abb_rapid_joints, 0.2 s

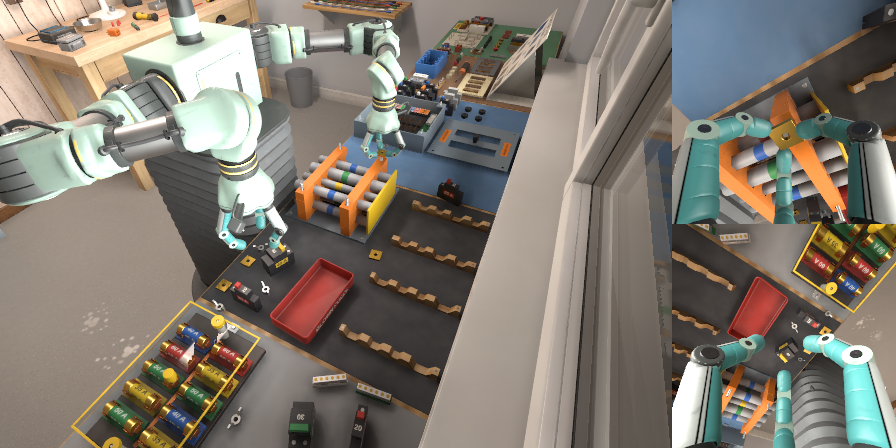R joints 120 59 -107 106 -111 116 6, 449 -338 1010, 0 0 -100, -100 -1 0, 50, tips 0 -33 147, 28 17 146, -28 17 147. L joints 90 40 -89 108 -126 111 34, 476 184 879, 1 0 -100, 100 2 1, 31, tips 0 23 132, 21 -11 133, -20 -12 132. Torso joints 290. Base. Camera 812 -667 1492, -36 61 -70, 88 48 -4
T_ROB_R: MoveAbsJ [120.4,58.7,-107.0,105.6,-111.4,116.2,6.1], vmax, fine, tool0;
T_ROB_R: g_MoveTo 50.2;
T_ROB_R: Set_thumb [0.0,-33.4,147.0];
T_ROB_R: Set_index [28.3,17.2,146.2];
T_ROB_R: Set_middle [-28.3,16.7,146.7];
T_ROB_L: MoveAbsJ [89.7,40.3,-89.0,108.4,-126.5,110.6,33.7], vmax, fine, tool0;
T_ROB_L: g_MoveTo 31.0;
T_ROB_L: Set_thumb [0.0,23.1,132.0];
T_ROB_L: Set_index [21.3,-11.5,132.6];
T_ROB_L: Set_middle [-20.2,-11.5,132.3];
Set_torso [290.3];
Set_base [0.0,0.0,0.0];

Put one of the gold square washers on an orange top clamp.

T_ROB_R: Set_index [28.4,17.1,146.1];
T_ROB_R: Set_middle [-27.9,16.8,146.0];
T_ROB_L: MoveAbsJ [88.8,40.3,-89.2,108.5,-127.0,109.9,34.0], vmax, fine, tool0;
T_ROB_L: g_MoveTo 16.0;
T_ROB_L: Set_thumb [0.0,9.8,123.9];
T_ROB_L: Set_index [-1.2,-0.5,115.9];
T_ROB_L: Set_middle [1.6,-1.2,116.3];
Set_base [-0.1,-0.2,0.0];
